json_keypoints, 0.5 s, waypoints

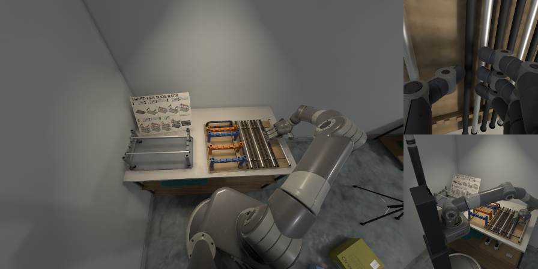R 704 -64 57, -15 29 -94, -44 83 33, 15, tips 0 -20 176, 30 18 178, 0 18 178, -30 18 178. Base. Head 24 57. Camera 5 185 911, 50 23 -83, 41 -91 0
{"arm": {"points": [722.4, -98.9, 169.9, 711.8, -78.8, 50.7, 696.1, -49.2, 62.4], "thumb": [0.0, -20.4, 176.2], "index": [30.3, 18.2, 178.1], "middle": [0.0, 18.4, 178.1], "ring": [-30.3, 18.5, 177.8]}, "base": [0.0, 0.0, 0.000], "head": [0.420, 0.986]}

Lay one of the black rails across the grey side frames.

{"arm": {"points": [721.4, -98.8, 149.2, 708.7, -74.3, 31.8, 697.7, -53.7, 39.9], "thumb": [0.0, -14.9, 176.2], "index": [30.3, 13.7, 178.0], "middle": [0.0, 13.9, 178.1], "ring": [-30.3, 14.5, 177.8]}}
